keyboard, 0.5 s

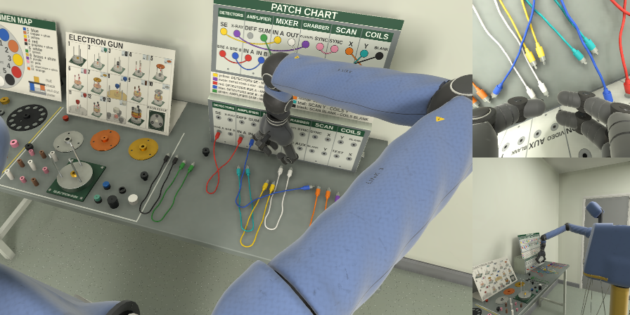R 123 900 799, 7 99 16, -69 -7 72, 14, tips 0 -19 159, 15 17 160, -15 18 161. Base. Camera 1843, 0 75 66, 100 0 0

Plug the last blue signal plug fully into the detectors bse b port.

> d83 r3 s51 k2 e31 l2 x1
